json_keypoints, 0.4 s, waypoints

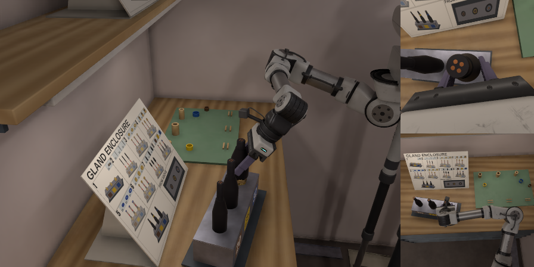R 665 305 141, 57 10 -82, 17 -99 0, 51. Base. Camera 563 1127 708, 22 -84 -49, -97 -24 -1
{"arm": {"points": [596.8, 292.8, 238.9, 658.6, 340.0, 140.8, 670.7, 269.6, 140.5]}, "base": [0.0, 0.0, 0.000]}

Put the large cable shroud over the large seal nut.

{"arm": {"points": [596.7, 292.4, 214.1, 659.4, 334.8, 116.0, 669.8, 274.2, 115.7]}}
